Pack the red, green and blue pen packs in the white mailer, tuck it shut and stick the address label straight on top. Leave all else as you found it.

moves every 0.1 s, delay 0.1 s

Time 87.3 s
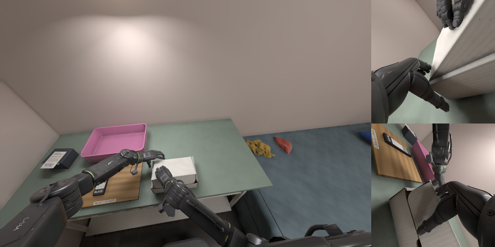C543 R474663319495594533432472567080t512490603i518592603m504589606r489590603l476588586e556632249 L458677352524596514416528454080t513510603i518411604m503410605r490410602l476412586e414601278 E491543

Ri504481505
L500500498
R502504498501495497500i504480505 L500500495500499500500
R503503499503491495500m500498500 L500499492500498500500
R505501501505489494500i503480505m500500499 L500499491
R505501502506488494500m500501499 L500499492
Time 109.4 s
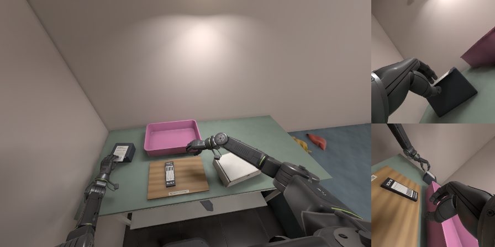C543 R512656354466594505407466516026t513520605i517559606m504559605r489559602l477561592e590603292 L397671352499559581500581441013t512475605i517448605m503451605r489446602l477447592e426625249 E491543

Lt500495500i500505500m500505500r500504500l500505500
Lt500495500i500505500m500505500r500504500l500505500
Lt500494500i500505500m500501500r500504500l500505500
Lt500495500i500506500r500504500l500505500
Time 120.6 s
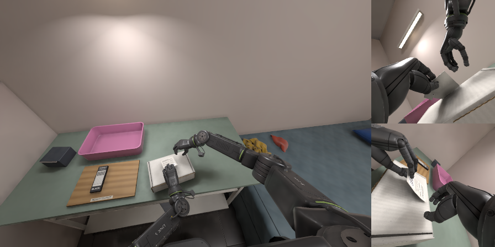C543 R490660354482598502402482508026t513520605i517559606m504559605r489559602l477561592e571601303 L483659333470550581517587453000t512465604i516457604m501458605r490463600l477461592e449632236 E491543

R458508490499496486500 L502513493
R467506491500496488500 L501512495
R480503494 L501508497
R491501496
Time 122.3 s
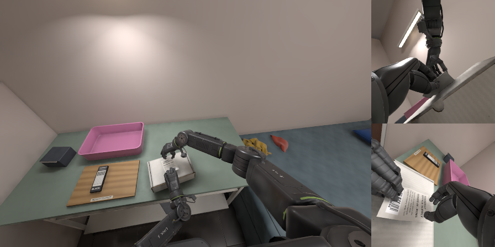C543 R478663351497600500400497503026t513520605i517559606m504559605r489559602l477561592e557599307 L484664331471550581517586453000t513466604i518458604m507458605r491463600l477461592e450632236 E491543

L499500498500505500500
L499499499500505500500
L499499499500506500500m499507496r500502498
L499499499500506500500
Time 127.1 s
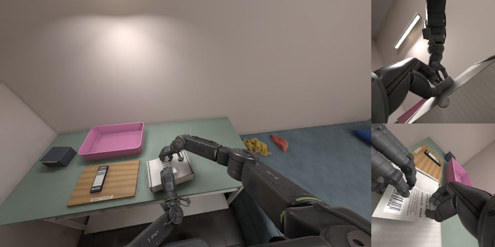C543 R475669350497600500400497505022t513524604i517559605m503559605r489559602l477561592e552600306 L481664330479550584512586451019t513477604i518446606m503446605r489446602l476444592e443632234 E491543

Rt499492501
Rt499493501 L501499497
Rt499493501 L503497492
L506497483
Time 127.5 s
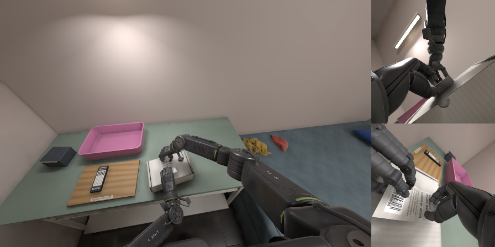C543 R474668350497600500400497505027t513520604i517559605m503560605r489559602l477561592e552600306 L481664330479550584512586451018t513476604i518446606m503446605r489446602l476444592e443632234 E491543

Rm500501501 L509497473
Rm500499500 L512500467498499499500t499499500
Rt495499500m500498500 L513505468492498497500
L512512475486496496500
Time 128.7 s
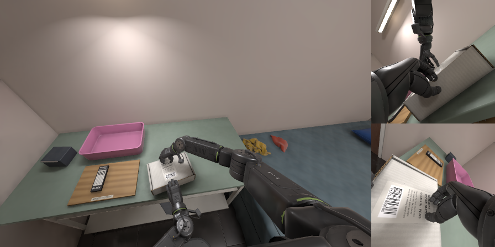C543 R475669347498600501400498505027t509519605i517559605m503559605r489559602l477561592e556602308 L489674316478575563525566429024t512476605i517440606m503438606r489440603l476444592e451633225 E491543

R506503485t502501500 Lm500511499r501507499
R505502484t503500500 Li500508499m500513499r501508499
R505502483t503500500 Li500509498m500514498r501508499
R506502483 Li500509498m501514498r501509499
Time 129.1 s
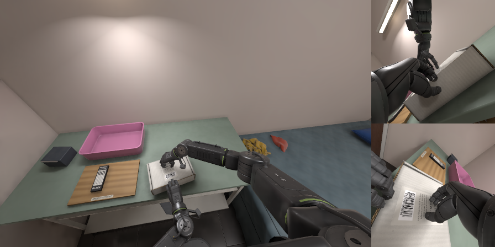C543 R478669340497600501400497505026t512520605i517559605m503559605r489559602l477561592e562603306 L489674316478574563524567430023t512476605i517442606m503439606r489442603l476444592e451633224 E491543

R506502484 Li501510498m501515498
R506502484 L496516505m501516498r501509498
R506502484 Li500510498m500517497
R504502488 Li500510498m500517497r500509498
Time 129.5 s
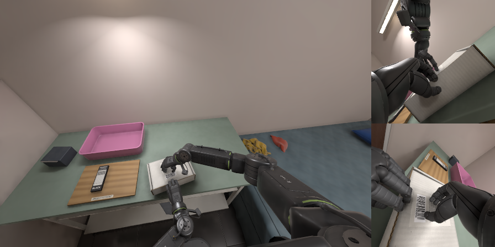C543 R480669333497600501400497505026t513520605i517559605m503559605r489559602l477561592e568604304 L489674317478574563524567430021t512476605i518443606m504441606r490443603l476444592e451633225 E491543

Re506498500 Li500511498m500518497
R500502500 Li500511497m501518496r501509498
Lm501519496r501509497
Lr501509497
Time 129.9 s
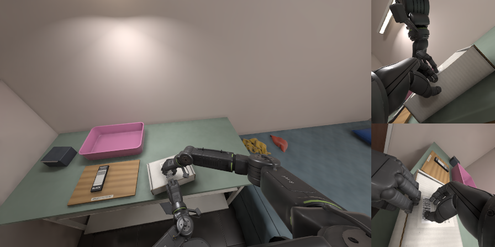C543 R481669331497600501400497505026t512520605i517559605m503559605r489559602l477561592e569603304 L489673317478574563524567430020t512476605i518444606m504442606r490444602l476444592e451633225 E491543

Lm500519495r501509497
L498512502i500511497m500520495
L499502500r501509497
L500492497i500511496m501521494
L500484493
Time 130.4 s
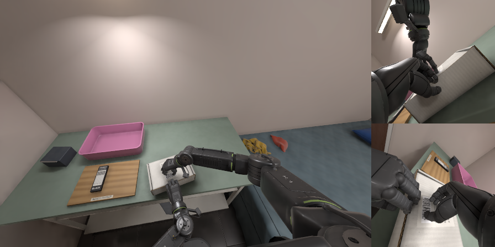C543 R481669330497600500400497505027t515520605i517559605m503559605r489559602l477561592e569603303 L489672315478576562524565428013t512476605i518453603m502447607r490448601l476444592e451632222 E491543

L498477486i500497501r500505498
Rt496500500 L493473480i500492503m501510494r499496502
R500500497t495500500 L484472477i500492503m500492502r499493502
R500497498 L471471477m500485505r499493502
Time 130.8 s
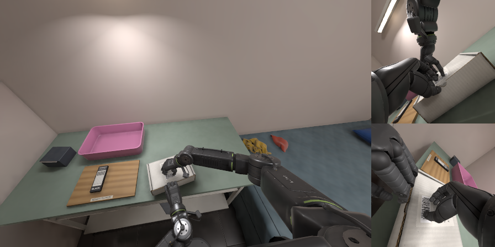C543 R481669330498600500400498505026t514520604i517559605m503559605r489559602l477561592e569603303 L487664310479577560525564427009t512476605i518448605m504460601r490449601l476444592e447631215 E491543

R501495496t497500500 L459471480i500497501m500486505r500496501
R502493493t499500500 L449472483501500500500m500492502
R503496490t501500500 L443475488502502501500i500499500e446483483
R504500489 L440477493504504501500e439478489
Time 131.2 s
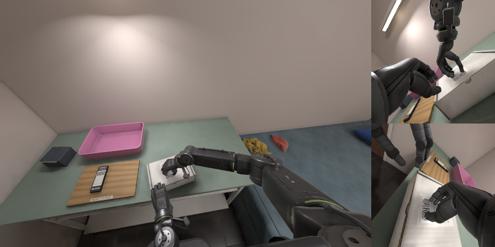C543 R482667328497600500400497505026t511520604i517559605m503559605r489559602l477561592e572602302 L471654303480577561524564427017t512476605i518446606m504446605r490445602l476444592e433627205 E491543

R503505490 L439480497505506502500e435473493
R502507494t501500500 L439483500506508502500e435467496
R501507498 L445486501506508502500e442465498
L455488501505507502500
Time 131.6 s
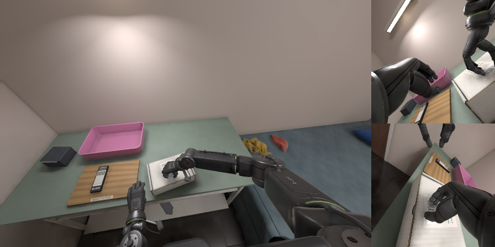C543 R483669326497600500400497505026t513520605i517559605m503559605r489559602l477561592e573603301 L450648303485573567517569429017t512476605i518445605m504446605r490445602l476444592e410616203 E491543

L471492501503505501500
L485496500
R501502499
hold
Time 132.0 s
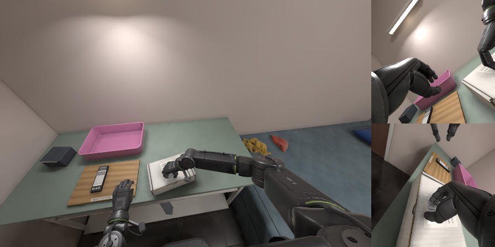C543 R483669326498600500400498505027t513520604i517559605m503559605r489559602l477561592e573603301 L443646304487571569513570430017t512476605i518445605m504446605r490445602l476444592e402610203 E491543

hold
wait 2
R502488499t500493500i500506500m500506500r500506500l500506500 Lt500505500i500495500m500495500r500495500l500495500
R505474501t500486500i500512500m500512500r500512500l500512500 Lt500511500i500490500m500489500r500489500l500489500
R517461505501503503500t500482500i500516500m500516500r500516500l500512500 Lt500515500i500485500m500485500r500486500l500485500
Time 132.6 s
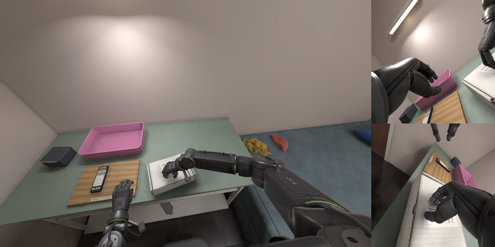C543 R483667326498600500400498505033t513516604i517562605m503562605r489562602l477564592e574602302 L443646304487571569513570430022t512478605i518443605m504443605r490443602l476441592e402610203 E491543

R531459509501505506500t500482500i500517500m500517500r500517500l500515496 Lt500517500i500483500m500483500r500484500l500484499
R548466514502508509500t500484499i500517500m500518500r500515499l500513495 Lt500518500i500482500m500483500r500483500l500485497
R558473518502509511500t500487498m500514500r500512500l500511495 L502499499t501518499i500483499m500482500r500482500l500486495
R564479520502510512500t500493499i500507499l499508496 Lt501515498m500486499l500490495
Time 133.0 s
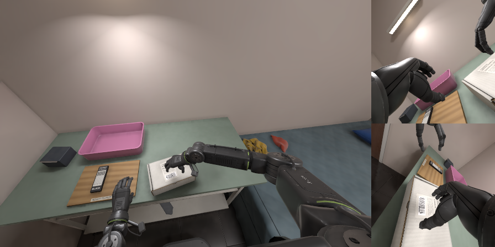C543 R494654330490600502401490511077t513495604i517585605m503584605r489583602l477582589e591596298 L443646304487571569513570430065t512499605i518421606m504422606r490422603l476421590e402610203 E491543

R565481521502511513500r500505500 Li500493498r500492499l500494497
R565481521502511513500t500499500 Li500496499r500496499l500497498
R564482520502511512500
R555485518502510510500 Lr500499500
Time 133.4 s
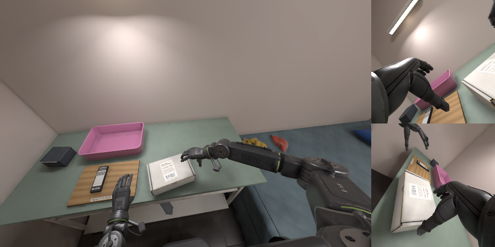C543 R515647337476597507406475523080t513489603i518589604m503589605r489590602l476587586e608589288 L443646304487571569513570430080t513511603i518411604m504411605r489411602l476414587e402610203 E491543

R544488514502508508500
R526493509501505505500
hold
hold
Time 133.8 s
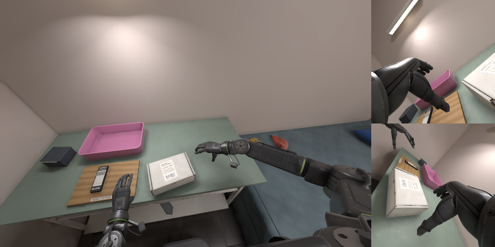C543 R529643342468594511411466531080t512489603i518589604m503589605r489590602l476588586e613587282 L443646304487571569513570430080t513511603i518410604m504411605r489410602l477414587e402610203 E491543

hold
hold
hold
hold
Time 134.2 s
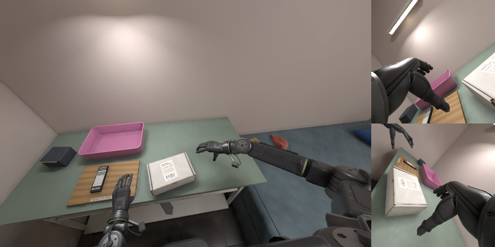C543 R529643342468594511411466531080t512489603i518589604m503589605r489590602l476588586e613587281 L443646304487571569513570430080t513511603i518410604m504411605r489410602l477414587e402610203 E491543

hold
hold
hold
hold
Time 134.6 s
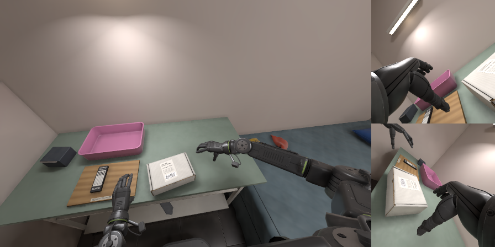C543 R529643342468594511411466531080t512489603i518589604m503589605r489590602l476588586e613587282 L443646304487571569513570430080t513511603i518410604m504411605r489410602l477414587e402610203 E491543

hold
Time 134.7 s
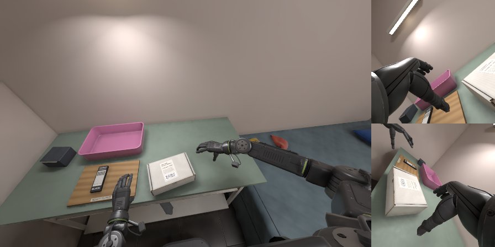C543 R529643342468594511411466531080t512489603i518589604m503589605r489590602l476588586e613587282 L443646304487571569513570430080t513511603i518410604m504411605r489410602l477414587e402610203 E491543

hold
hold
hold
hold
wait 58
done
